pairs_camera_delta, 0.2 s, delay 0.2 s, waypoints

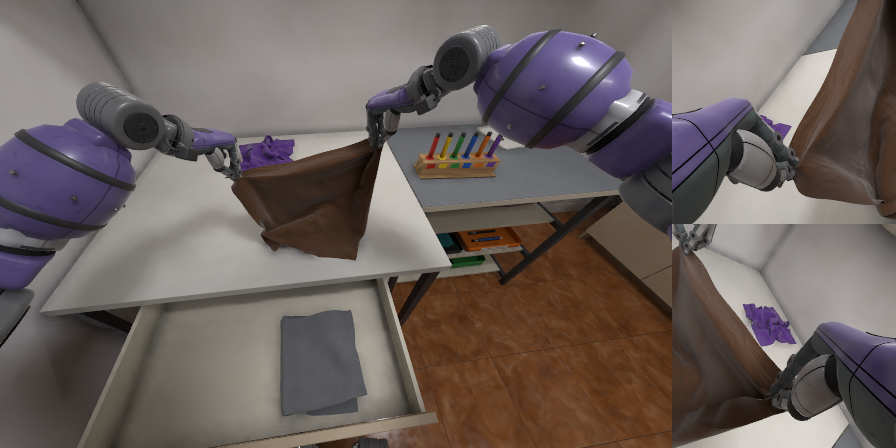R 95 -190 518, -3 52 86, -73 -60 33, 0, tips 15 41 123, 22 50 125, 3 49 126, -13 47 122. L -238 -114 518, -1 55 84, -38 77 -51, 0, tips 16 -45 123, 25 -50 126, 6 -47 124, -10 -44 55. Base. Head 0 49. Camera 1328, 0 -66 -75

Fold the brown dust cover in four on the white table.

R: position x=+4 y=-45 z=-28 rotation rx=-1.3 ry=+0.5 rz=-0.4 thumb thumb_x=+8 thumb_y=+42 thumb_z=-27 index index_x=-3 index_y=-26 index_z=-15 middle middle_x=+3 middle_y=-15 middle_z=-9 ring ring_x=+0 ring_y=+0 ring_z=+0 | L: position x=-5 y=-59 z=-37 rotation rx=+2.0 ry=-0.7 rz=+0.0 thumb thumb_x=+6 thumb_y=-41 thumb_z=-28 index index_x=-10 index_y=+25 index_z=-14 middle middle_x=-3 middle_y=+19 middle_z=-14 ring ring_x=+0 ring_y=+1 ring_z=+0 | base forward=-1 left=+0 turn_left=+0.0 | head pan=+0.7 tilt=+0.0
